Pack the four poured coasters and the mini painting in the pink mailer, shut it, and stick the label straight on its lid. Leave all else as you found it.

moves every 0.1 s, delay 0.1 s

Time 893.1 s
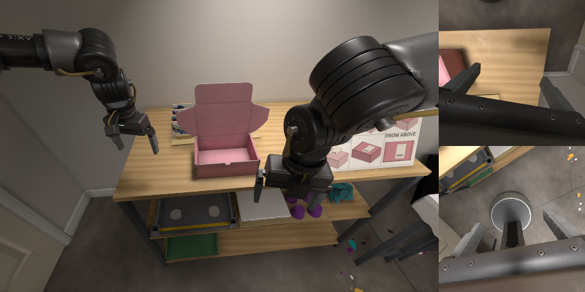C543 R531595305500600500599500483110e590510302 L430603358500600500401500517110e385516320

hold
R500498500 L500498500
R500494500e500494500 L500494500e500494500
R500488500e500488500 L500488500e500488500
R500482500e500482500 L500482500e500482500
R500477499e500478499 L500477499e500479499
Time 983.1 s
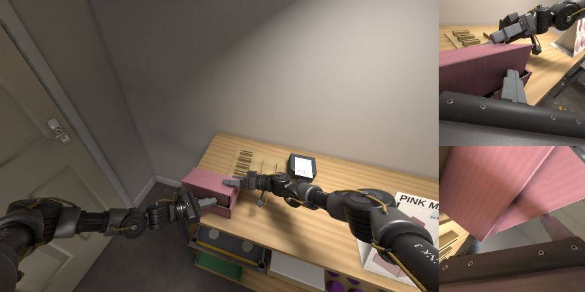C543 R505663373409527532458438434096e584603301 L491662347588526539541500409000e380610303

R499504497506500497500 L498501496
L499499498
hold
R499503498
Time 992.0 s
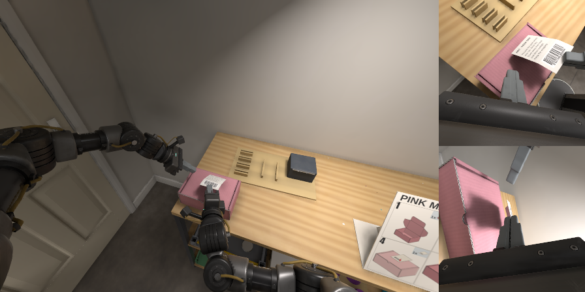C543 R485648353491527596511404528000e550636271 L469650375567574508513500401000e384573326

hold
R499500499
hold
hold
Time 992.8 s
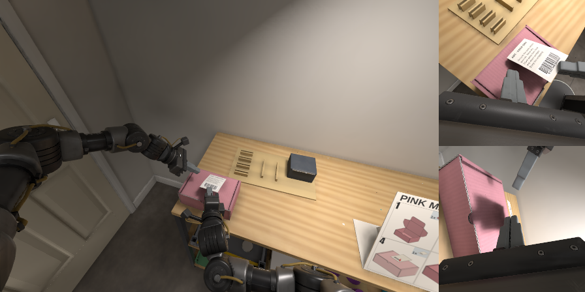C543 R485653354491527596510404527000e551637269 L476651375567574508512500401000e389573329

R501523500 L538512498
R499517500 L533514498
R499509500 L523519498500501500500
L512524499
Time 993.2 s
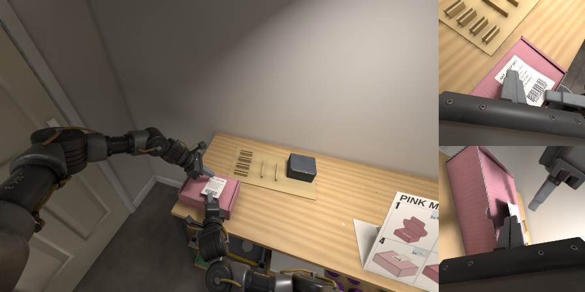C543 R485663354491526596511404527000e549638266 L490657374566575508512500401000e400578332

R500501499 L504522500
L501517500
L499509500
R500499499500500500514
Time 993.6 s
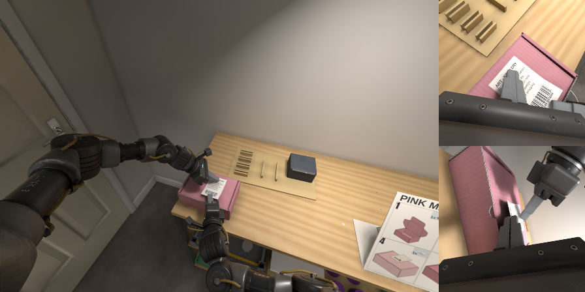C543 R485664353491527596511404527000e549638266 L494665374566575507511500401000e405583332

R500496500
R500494500
hold
R500498499
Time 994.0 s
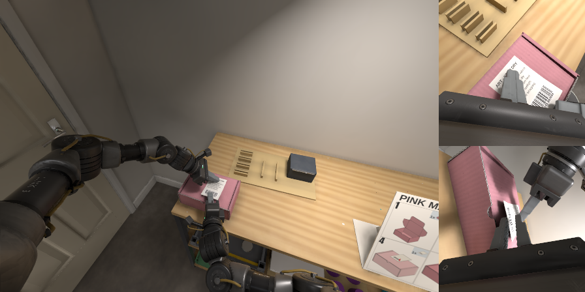C543 R485662354491526596511404527014e549638267 L494665374567574507511500401000e405584333

R501496490
R502493480500500500503 L499503499
R503490474 L499499498
R504487471500500500526e503510478 L497494494
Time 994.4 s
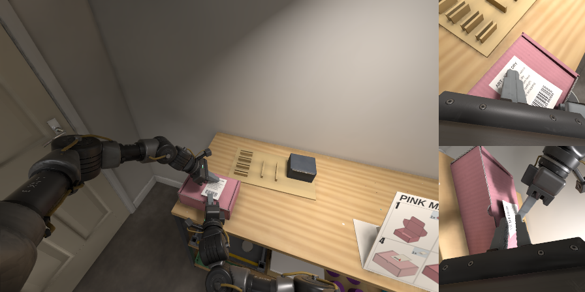C543 R486661349491527596511404527014e551639265 L494665374567574507511500401000e405584333

R503479466e499515464 L493492482
R504470460501500500533e494517451 L489495472
R504465456e488515444 L491502474
R505466458e484511442 L495508486
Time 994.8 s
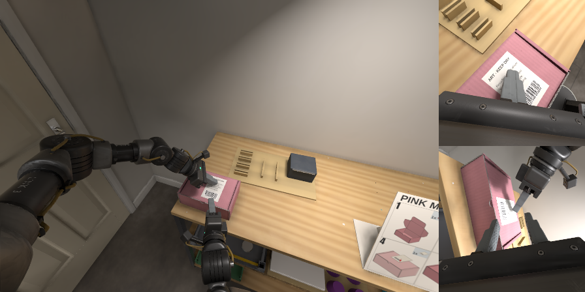C543 R487652336490527596510405528054e550644251 L491663367566575507511500401000e399582330

R505478475e488505461 L499509497
R503491491 L501507501500500500500
hold
L500502500
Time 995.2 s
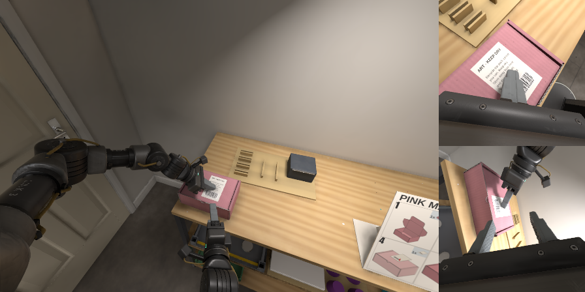C543 R488643325491526596510404527064e546647236 L490666365566575507511500401000e397584330

L499498499
L498493495
L494492483
L490495474
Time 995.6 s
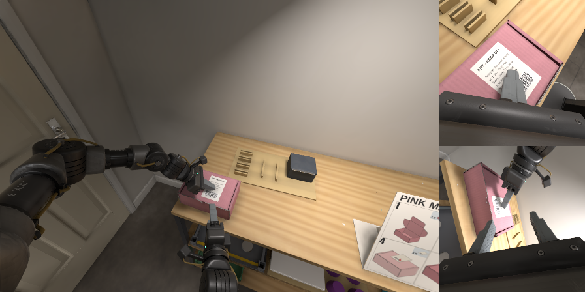C543 R488644325491526596510404527064e546647236 L490665363566575507511500401000e396584329

R500499499 L491503477
L495508488
L499510496
L501507500
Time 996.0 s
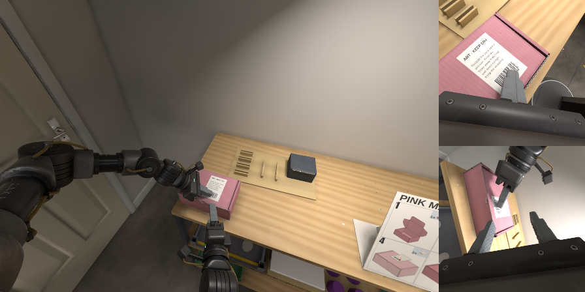C543 R488643325491526596510404527064e546647236 L487665356566575508511500401000e391584327

hold
L500501500
L498490500
L493478500500500500521
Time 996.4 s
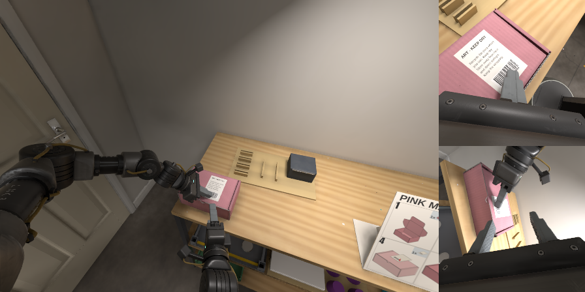C543 R488643325491526596510404527064e546647236 L486666356566574508511500401000e390585326

L477472500
L459476496500500500540
L445477496500500500540
L441478495500500500540
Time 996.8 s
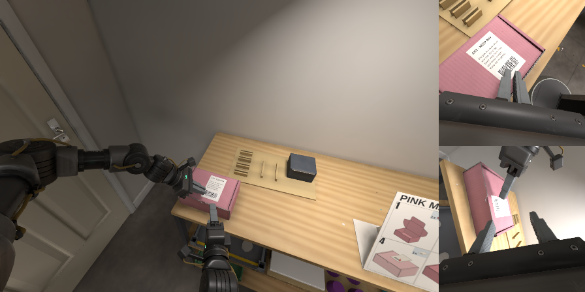C543 R488643325491526596511404527064e546647236 L478657355566575508511501401013e381579323

L440479496500500500537
L445481496e464478472
L466487498e479484483
L487495499499501500500
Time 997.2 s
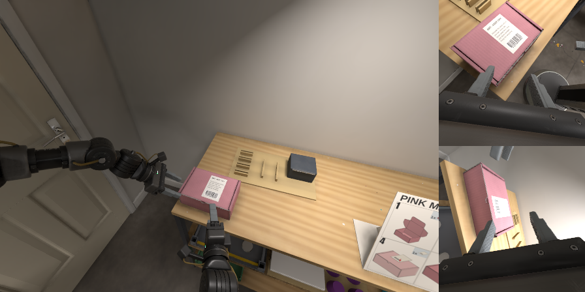C543 R488643325491526596510404527064e546647236 L454648354566575508512501401065e364570312

hold
hold
L501500500
hold
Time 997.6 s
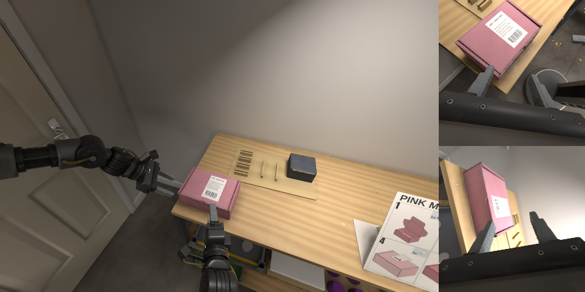C543 R488643325491526596511404527064e546647236 L451647354566575507511500401065e362568310

hold
hold
hold
hold
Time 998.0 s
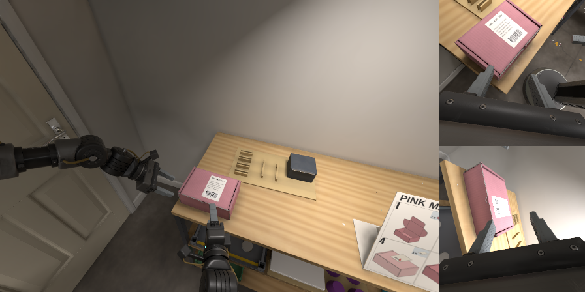C543 R488643325491526596510404527064e546647236 L451647354566575507511500401065e362568311

hold
hold
R500500500
hold
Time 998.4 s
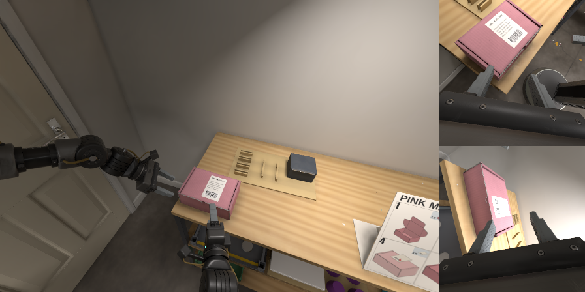C543 R488643325491526596510404527064e546647236 L451647354566575507511500401065e362568311

L500500500
hold
hold
hold
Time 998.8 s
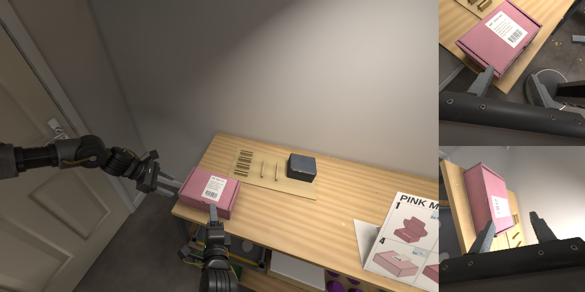C543 R488643325491526596511404527064e546647236 L451647354566575507511500401065e362568311

done
